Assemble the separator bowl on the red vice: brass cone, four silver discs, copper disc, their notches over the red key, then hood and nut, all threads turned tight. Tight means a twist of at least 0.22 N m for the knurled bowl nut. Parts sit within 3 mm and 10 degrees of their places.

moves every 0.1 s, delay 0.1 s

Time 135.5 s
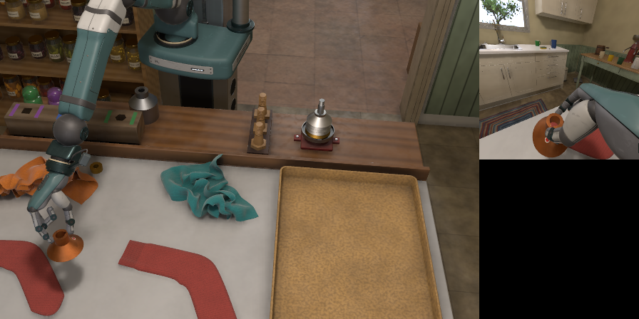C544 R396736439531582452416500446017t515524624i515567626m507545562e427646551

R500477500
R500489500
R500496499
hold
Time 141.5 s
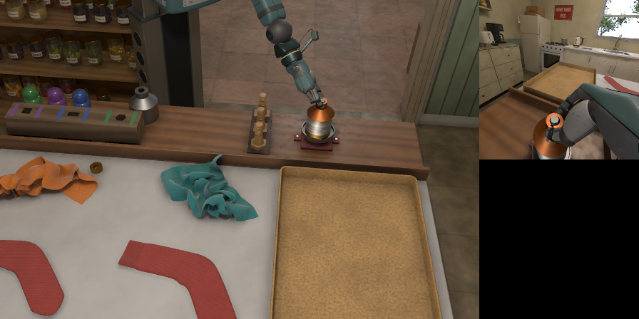C544 R559746567557582497495500400017t515524624i515568626m507545562e489649653

R500506500
R500512500
R500513500
R500510500
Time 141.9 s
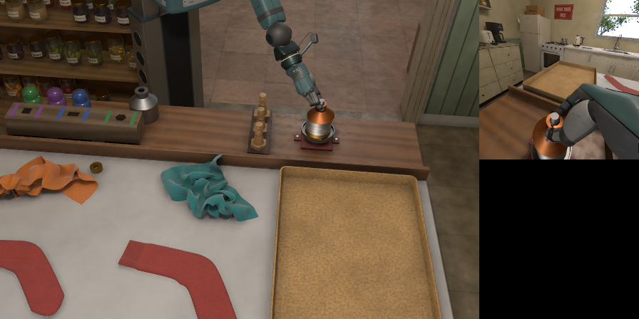C544 R560750567557582497495500400017t515524624i515567626m507545562e490651652

R500505501
hold
R500501500
hold
Rt500506499i501493498
Rt500502500i500498500
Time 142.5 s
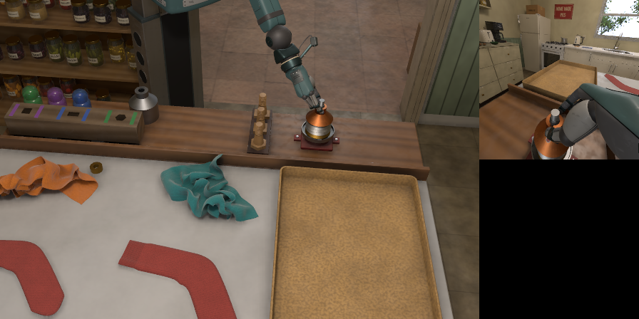C544 R560751567558582497495500400017t516524624i515568626m507545562e490652652

Rt500499500i500501500
Rt500497500i500503500
Rt500495500i500505500
Rt500484500i501518500m500499505
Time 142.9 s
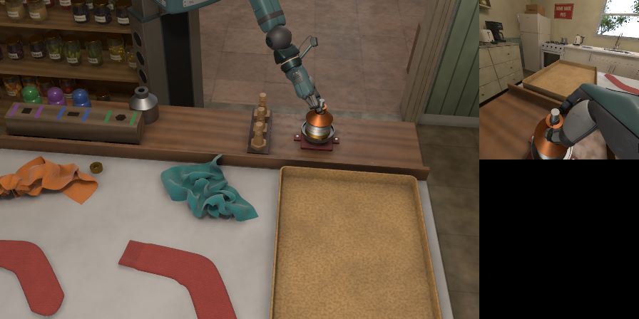C544 R560752567557582497495500400022t515521624i515571626m507545562e490652652

Rt500487500i500515500m500499506
Rm500500506
Rm499500506
Rm499500506
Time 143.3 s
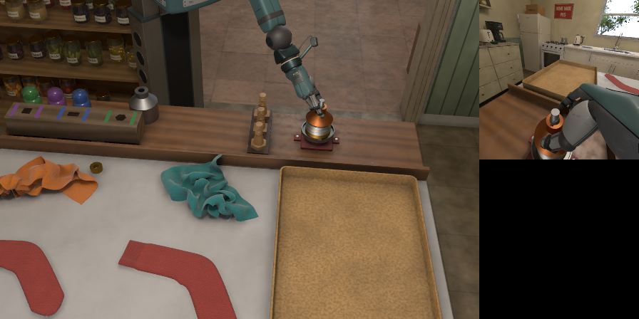C544 R560751567557582497495500400041t515509624i515586626m507544569e490652652

Rm500500504
hold
R500497500
R500483500
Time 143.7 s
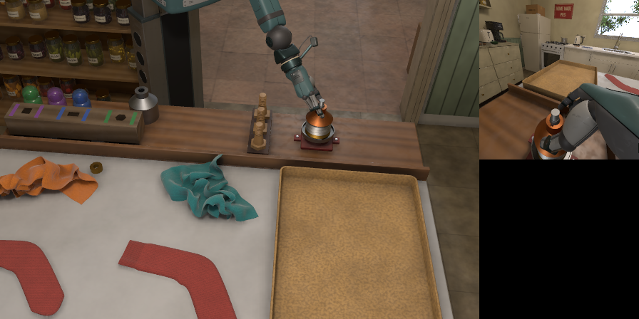C544 R560751567557582497495500400042t515508624i515586626m506544574e490652652

R499468500
R496460500
R490460498500501501500
R472474493501504501500
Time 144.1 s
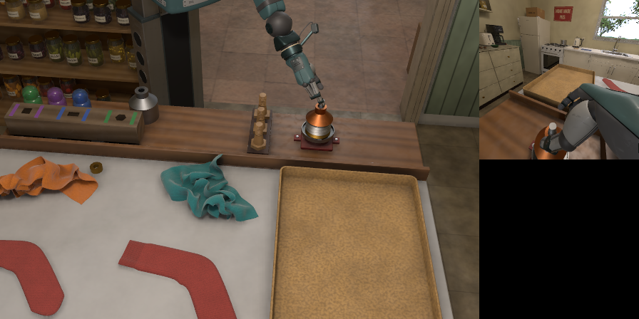C544 R559738567557582497495500400042t515508624i515586626m506544574e488646655

R453490489501507501500
R441500489500508502500
R438504490500508502500
R436506493500508502500
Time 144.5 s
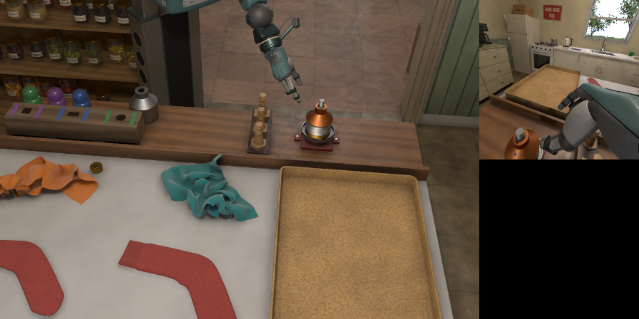C544 R535734562555583491484500401042t515508624i515586626m506544574e477637657

R435506495501509502500
R435505497501509502500
R435506500501509503500
R435506504501509503500
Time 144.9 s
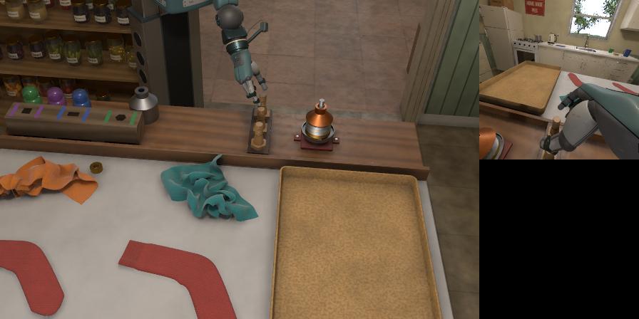C544 R511736561552584485472500404042t515508624i515586626m506544574e469633657

R435506507501509502500
R435506509501509502500
R436506512501509503500
R436506515501509503500
